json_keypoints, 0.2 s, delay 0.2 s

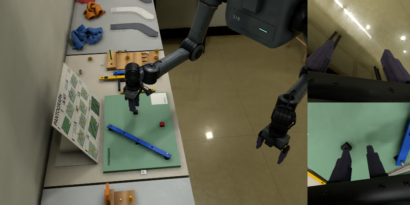R 472 -303 96, 0 -1 -100, 89 46 0, 32. L 242 308 128, 0 0 -100, 0 100 0, 94. Base. Camera 1179 676 1220, -48 -56 -67, -76 65 0
{"right": {"points": [471.9, -302.1, 215.9, 449.2, -314.8, 95.9, 495.5, -290.6, 95.9]}, "left": {"points": [242.4, 308.2, 248.2, 242.3, 365.1, 128.2, 242.4, 251.1, 128.3]}, "base": [0.0, 0.0, 0.000]}

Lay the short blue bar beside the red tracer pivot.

{"right": {"points": [417.2, -383.6, 215.3, 396.1, -399.0, 95.3, 439.2, -369.4, 95.3]}, "left": {"points": [242.2, 308.2, 248.2, 242.2, 365.2, 128.2, 242.2, 251.2, 128.2]}, "base": [0.1, -0.2, 0.000]}
